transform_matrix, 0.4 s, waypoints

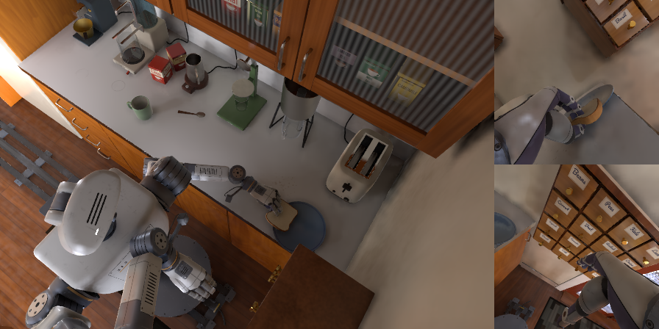R 289 51 345, 0 0 -100, 100 0 0, 96, tips 15 -12 123, 21 106 124, 4 106 125, -13 107 122, -28 104 102. L 351 442 26, 67 -1 -75, -75 1 -67, 9, tips 15 -35 124, 23 -59 125, 7 -59 126, -10 -40 64, -21 -39 58. Base. Camera 464 22 1376, -22 36 -91, 83 56 2
right matrix: 0.000 1.000 0.000 0.289 1.000 0.000 0.000 0.051 0.000 0.000 -1.000 0.345; gripper: 0.096; thumb: 0.015 -0.012 0.123; index: 0.021 0.106 0.124; middle: 0.004 0.106 0.125; ring: -0.013 0.107 0.122; little: -0.028 0.104 0.102
left matrix: -0.010 -0.746 0.666 0.351 -1.000 0.005 -0.009 0.442 0.003 -0.666 -0.746 0.026; gripper: 0.009; thumb: 0.015 -0.035 0.124; index: 0.023 -0.059 0.125; middle: 0.007 -0.059 0.126; ring: -0.010 -0.040 0.064; little: -0.021 -0.039 0.058
base: 0.000 0.000 0.000

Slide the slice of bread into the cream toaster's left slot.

right matrix: 0.000 1.000 0.000 0.289 1.000 0.000 0.000 0.050 0.000 0.000 -1.000 0.344
left matrix: -0.010 -0.661 0.750 0.351 -1.000 0.006 -0.009 0.441 0.002 -0.750 -0.661 0.033; gripper: 0.006; index: 0.024 -0.057 0.125; middle: 0.006 -0.057 0.125; ring: -0.010 -0.041 0.063; little: -0.021 -0.040 0.057
